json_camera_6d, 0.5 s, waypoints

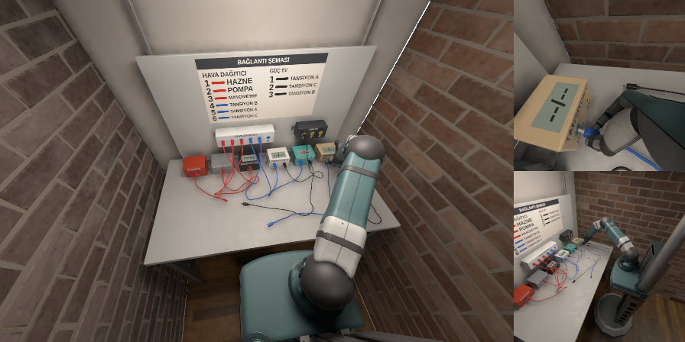R 435 -51 1050, -38 1 92, 89 28 36, 4, tips 16 29 124, 17 52 125, 6 45 63. Base. Head -7 50. Camera 811, 0 -64 -77
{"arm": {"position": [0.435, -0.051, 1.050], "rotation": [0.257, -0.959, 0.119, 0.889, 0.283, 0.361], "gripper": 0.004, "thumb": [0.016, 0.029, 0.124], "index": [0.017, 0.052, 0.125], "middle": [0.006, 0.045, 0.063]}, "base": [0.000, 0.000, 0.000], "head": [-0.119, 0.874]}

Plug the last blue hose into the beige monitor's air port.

{"arm": {"position": [0.434, -0.060, 1.052], "rotation": [0.220, -0.957, 0.190, 0.887, 0.277, 0.370], "gripper": 0.000, "thumb": [0.019, 0.050, 0.118], "index": [0.021, 0.032, 0.116], "middle": [0.006, 0.045, 0.063]}, "base": [0.000, 0.000, 0.000], "head": [-0.119, 0.875]}
